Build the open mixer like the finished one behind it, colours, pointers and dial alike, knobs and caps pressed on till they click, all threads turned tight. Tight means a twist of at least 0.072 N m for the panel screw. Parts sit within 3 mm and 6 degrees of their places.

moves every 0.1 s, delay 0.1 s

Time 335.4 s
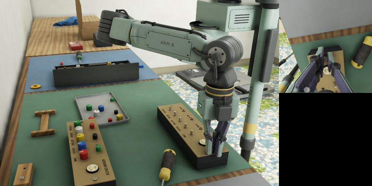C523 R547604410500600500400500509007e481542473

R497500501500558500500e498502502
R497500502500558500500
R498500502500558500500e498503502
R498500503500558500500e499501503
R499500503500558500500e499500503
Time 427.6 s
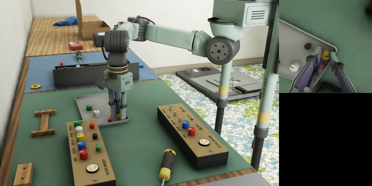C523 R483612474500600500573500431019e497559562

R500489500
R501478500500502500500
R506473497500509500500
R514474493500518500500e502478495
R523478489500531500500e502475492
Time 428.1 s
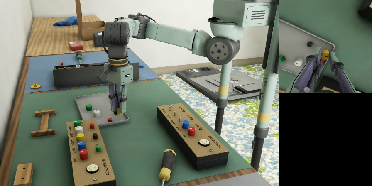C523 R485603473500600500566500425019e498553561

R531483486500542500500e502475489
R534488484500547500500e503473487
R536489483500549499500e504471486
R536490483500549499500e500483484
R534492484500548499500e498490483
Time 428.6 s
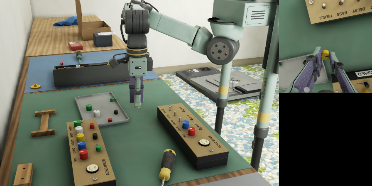C523 R502595465500600500492500400019e499540554

R534494484500548500500e495497480
R536495484500549500500e493502477
R535497483499549500500e495499475
R534499484499549499500e495500475
R532500485500545499500e496498475
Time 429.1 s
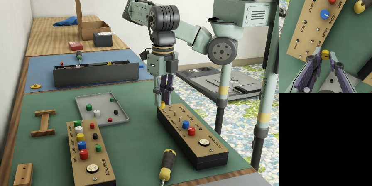C523 R521593456499600500418499443018e497538542

R528502487500539499500e495504476
R518506491500526500500e496505484
R509511496500514500500
R504508499
R501503500
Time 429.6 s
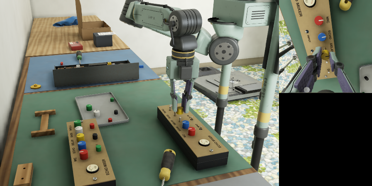C523 R531596451500600501400500490018e495539534

R500500500499500500500
R499500500
hold
R500503499500501500500
R500507499
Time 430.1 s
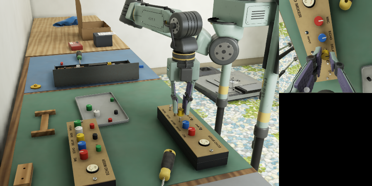C523 R531596451500600500400500491018e495540534

R500509500
R500508500
R500508500
R500509500
R500509500
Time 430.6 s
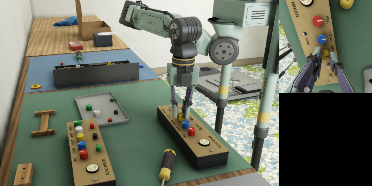C523 R531600451500600500400500492019e494542534

R500509500
R500512500
R500515500
R500515500
R500514500501500499500
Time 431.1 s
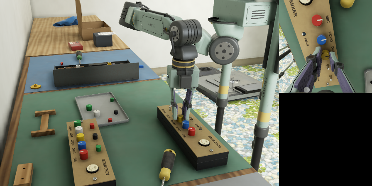C523 R531601451499600499400499492019e494542534

R500508500
R500502500e501497500
R500499500
R500498500
hold
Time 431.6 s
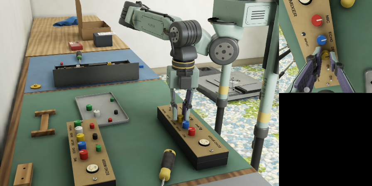C523 R531602451500600500400500492018e494542534

hold
R500500500500500500500
hold
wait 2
R500500500500500500510
R500500500500500500508
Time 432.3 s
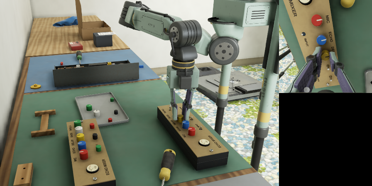C523 R531602451500600499400500492020e494541534

hold
hold
R499495500
R498483501
R490477505501501500500
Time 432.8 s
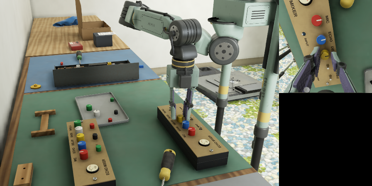C523 R531598451500600499400500492027e495540534

R472484512
R456495519500501499503e503508532
R449501522
R449502523500502500500
R449504522
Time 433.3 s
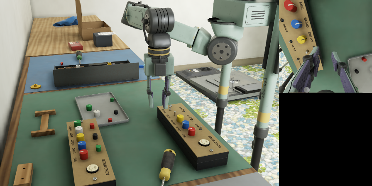C523 R509595461501600500400501494030e496545550

R448506523500502501500e505510525
R449508522e505508521
R450508522501501501500e504508517
R450508522501501501500e503509513
R449508522500502501500e503509512
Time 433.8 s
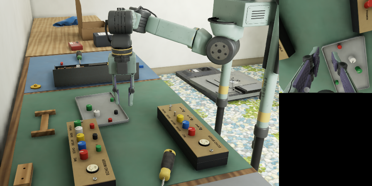C523 R482598473501600500400501496030e498551561

R450508522e502507508
R457509519500501501500
R470512512
R484513505
R494508501
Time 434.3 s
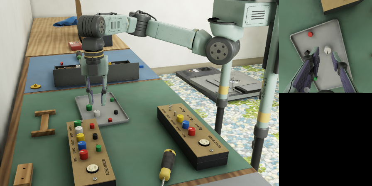C523 R463604481501600500400501498030e499555563

hold
hold
hold
R500506500500502500500
R500512500500504500500
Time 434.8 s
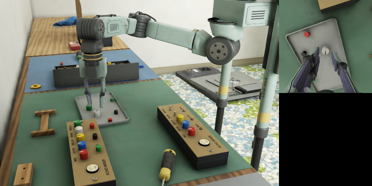C523 R462605481500600500400500499030e498556564

R499514500
R499513499500502500500
R500512499
R501510500
R500506500
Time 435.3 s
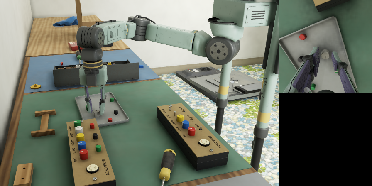C523 R462612481500600500400500503030e498560564

hold
hold
R500499500500500500470
hold
hold
hold
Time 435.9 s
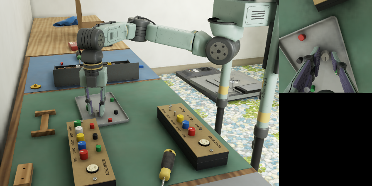C523 R462612481500600500400500503021e498560564

hold
hold
hold
hold
hold
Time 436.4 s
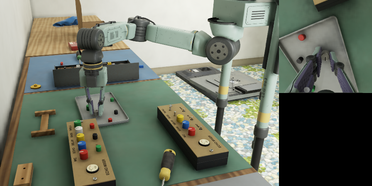C523 R462612481500600500400500503019e498560564

hold
R500488500e501490499
R502476500500498500500
R514471496500489500500
R527474492500478500500
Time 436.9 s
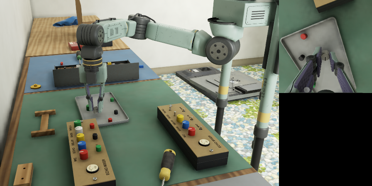C523 R463606481500600500400500500019e499556564

R540480487500467500500e501492499
R549486484500460500500e499495495
R554489483500456500500e497499492
R554489483500455499500e500486492
R553490483500456499500e499484488
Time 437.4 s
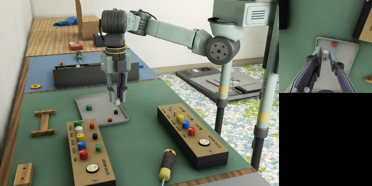C523 R487597474499600500422499438019e499551561

R554491483500455499500e495493482
R553493483500456499500e491503478
R554495483500455499500e490504472
R552497484500457499500e495490474
R548500485500460499500e497486473
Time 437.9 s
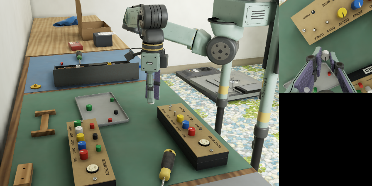C523 R516593465499600500493500400019e495548550

R535506489500472499500e496496478
R519512494500485499500
R507509497500494499500
R502503499
R500500500500500500500
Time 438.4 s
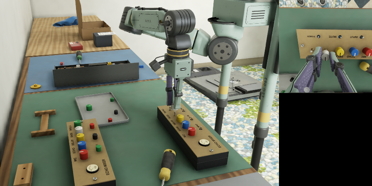C523 R529596461500600500530500405019e494548543

hold
hold
R500503500
R501507500
R501509500
R500509501
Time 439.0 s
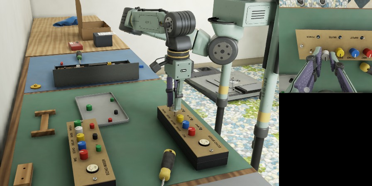C523 R529598461500600500530500405019e493549543

R500508500
R500508500
R500509500
R500509500
R500512500e500502501
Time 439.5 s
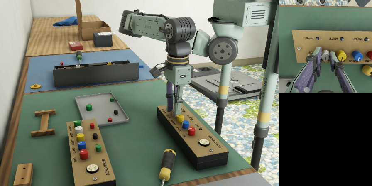C523 R529601461500600500530500405019e493551543

R500515500
hold
hold
R500507501
R500501501
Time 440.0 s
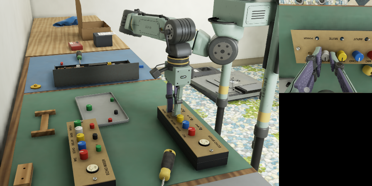C523 R529602461499600499530499405019e493551544

R501499501
R501497500
hold
hold
R500500500500500500500
hold
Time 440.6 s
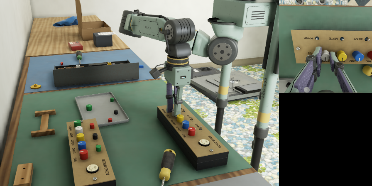C523 R529602461500600499530499405018e493551544

hold
hold
R500500500500500500510
R500500500500500500508
hold
hold
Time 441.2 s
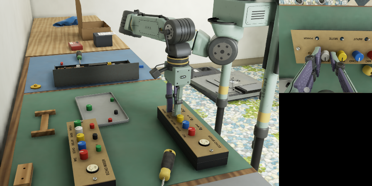C523 R529602461500600499530499405027e493551544

R500495500
R500484501501500500500
R492478504
R475483511
R459492518500499500503e506507530
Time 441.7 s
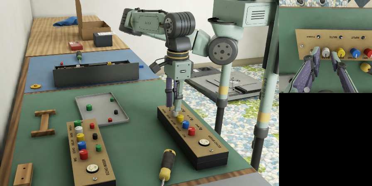C523 R526595462500600500530500405027e494549547

R452499520e512495536
R451501521e513493534
R452502521500499500500e509504526
R452505520e506511521
R451507521e506510518
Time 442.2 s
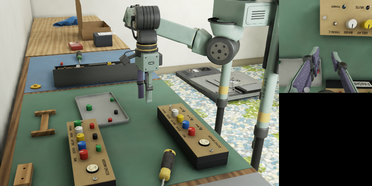C523 R501595473501600500532500405030e499551563

R452507521500499501500e507503516
R452507521e509493514
R451506520e506495509
R451506520e502503505
R452507520500499501500e500506503
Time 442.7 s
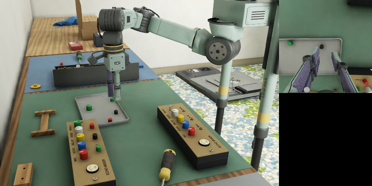C523 R475598484501600500533499405030e502552569

R453507520e498506499
R458508517e498507499
R473512511e498507499
R487512505
R495507501
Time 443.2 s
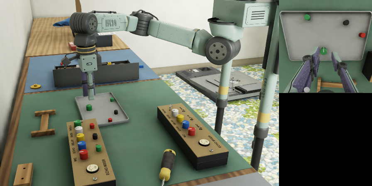C523 R454603493501600500533499406030e501556569

hold
hold
hold
R500506500500499500500
R501512500
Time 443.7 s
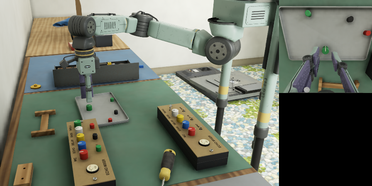C523 R454605493500600500534500406030e501557569

R501514500
R500513500
R500512500
R500510500
R500506500
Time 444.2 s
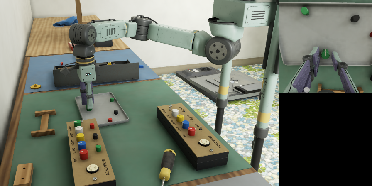C523 R454612493500600500534500406030e501561570

hold
hold
R500500500500500500470
hold
hold
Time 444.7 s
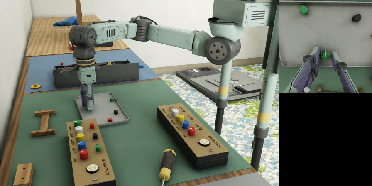C523 R454613493500600500534500406022e501561570

hold
hold
hold
hold
hold
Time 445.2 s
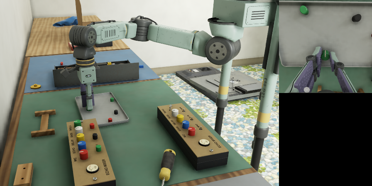C523 R454613493500600500534500406019e501561570

hold
hold
R500488500e501490499
R501477499500501500500
R509473497500510500500
R518476494500522500500
